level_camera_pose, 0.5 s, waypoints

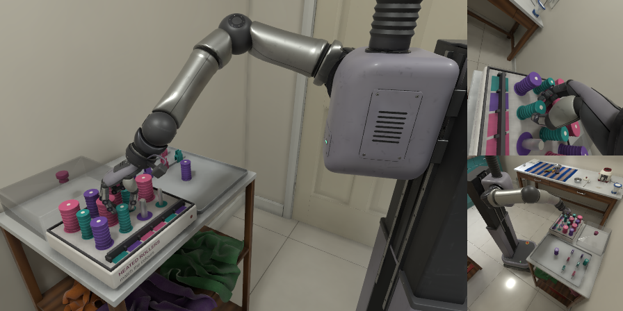R -246 406 553, -1 100 0, -98 -1 -20, 21, tips 12 22 105, 20 56 106, 4 55 106, -8 36 47. Base. Camera 521, 0 45 89, 100 -1 0
R438602388499600500402499480021t500500500i500500500m500500500r500500500 B500500500

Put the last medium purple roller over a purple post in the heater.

R438602388499600500402499480030t500496500i500505500m500505500r500499504 B501500500
